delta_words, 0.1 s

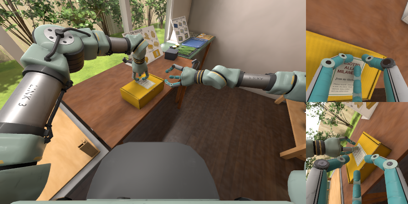R 87 309 492, -75 34 57, 27 94 -21, 39, tips 0 -27 146, 24 14 147, -24 14 146. L -84 375 585, -8 93 37, -20 -37 91, 23, tips 0 21 147, 17 -9 146, -17 -9 146. Base. Head 0 46. Camera 1220, 0 72 69, 100 0 0

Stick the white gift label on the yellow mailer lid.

R right 9 up 7 tipaway 0 open 1i500500500m500500500 L right 10 up 9 near 7 tipaway 0 open 6t500500499i504495503m498496501 B500500500
